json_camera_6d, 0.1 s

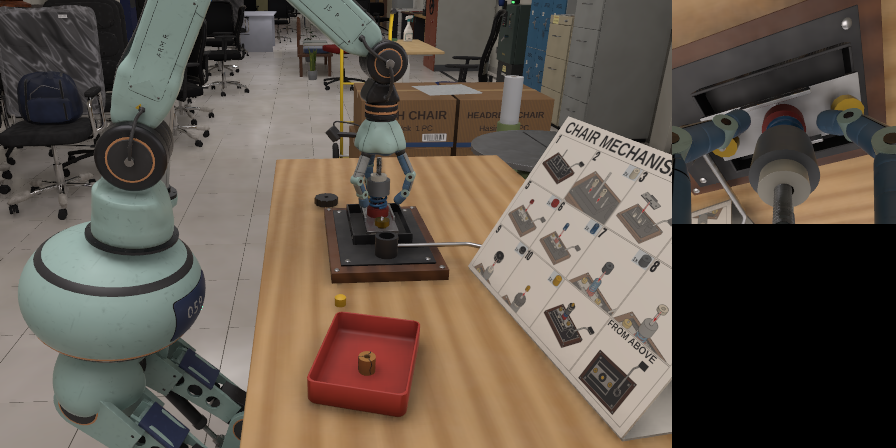R 81 -56 1091, 0 92 40, 69 -28 66, 61, tips 0 -39 146, 33 19 146, -33 19 146. Base. Camera 1304, 0 -92 -39
{"arm": {"position": [0.081, -0.056, 1.091], "rotation": [-0.722, -0.277, 0.634, 0.692, -0.284, 0.664], "gripper": 0.061, "thumb": [0.000, -0.039, 0.146], "index": [0.033, 0.019, 0.146], "middle": [-0.033, 0.019, 0.146]}, "base": [0.000, 0.000, 0.000]}

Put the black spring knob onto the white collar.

{"arm": {"position": [0.081, -0.101, 1.072], "rotation": [-0.722, -0.276, 0.634, 0.691, -0.285, 0.664], "gripper": 0.067, "thumb": [0.000, -0.041, 0.146], "index": [0.036, 0.021, 0.146], "middle": [-0.036, 0.021, 0.146]}, "base": [0.000, 0.000, 0.000]}
